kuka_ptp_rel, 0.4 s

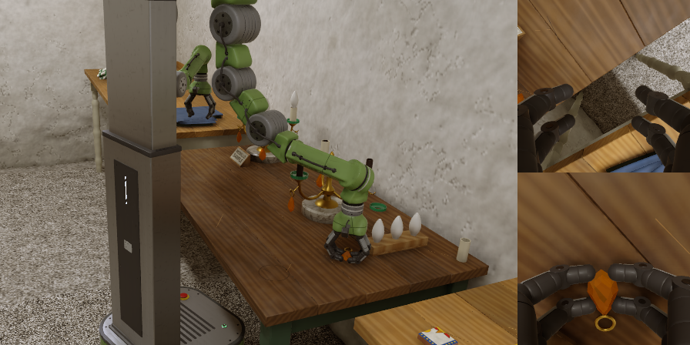R joints 81 1 35 46 149 100 -49, 148 -623 -3, 0 0 -100, -46 89 0, 10, tips 18 -15 129, 18 12 129, -18 14 130, -18 -15 130. L joints 30 -10 55 64 55 -141 -32, 440 407 160, 0 0 -100, -55 83 0, 63, tips 19 40 147, 18 -39 146, -18 -40 147, -18 40 146. Torso joints 777. Base. Camera -963 -1348 722, 67 66 -34, 71 -70 5

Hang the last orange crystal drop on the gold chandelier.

R: PTP_REL {A1 -0.01, A2 -0.44, A3 0.55, A4 0.34, A5 -0.27, A6 0.60, A7 -0.25}
R: GRIP(0.0)
R: SET_thumb({thumb_x 0.0, thumb_y -0.9, thumb_z 0.6})
R: SET_index({index_x 0.0, index_y 1.3, index_z 1.4})
L: GRIP(63.7)
